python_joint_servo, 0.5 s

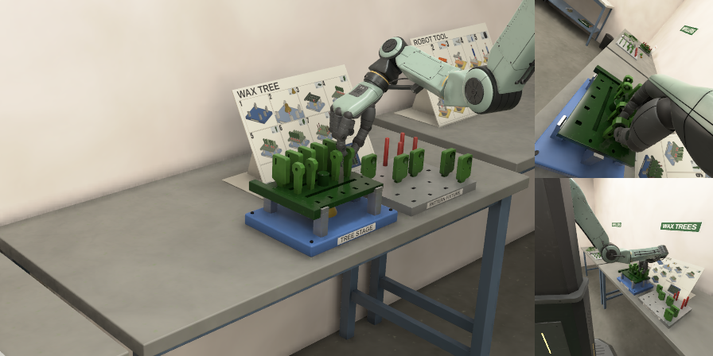R joints 78 25 70 46 -99 -93, 331 -471 148, 14 4 -99, 93 34 15, 6, tips 19 40 147, 21 75 150, 8 55 78, -13 51 71. Torso joints 824. Base. Camera 1071 1332 863, -26 -89 -38, -96 28 2
arm.servo_j([1.368, 0.441, 1.224, 0.796, -1.732, -1.617])
arm.gripper.move(0.006)
arm.move_thumb(0.019, 0.040, 0.147)
arm.move_index(0.021, 0.075, 0.150)
arm.move_middle(0.008, 0.055, 0.078)
arm.move_ring(-0.013, 0.051, 0.071)
torso.move(0.824)
base.move(0.000, 0.000, 0.000)

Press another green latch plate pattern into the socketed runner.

arm.servo_j([1.400, 0.435, 1.324, 0.801, -1.747, -1.489])
arm.gripper.move(0.011)
arm.move_thumb(0.019, 0.035, 0.148)
arm.move_index(0.021, 0.077, 0.151)
arm.move_middle(0.008, 0.053, 0.088)
arm.move_ring(-0.013, 0.048, 0.079)
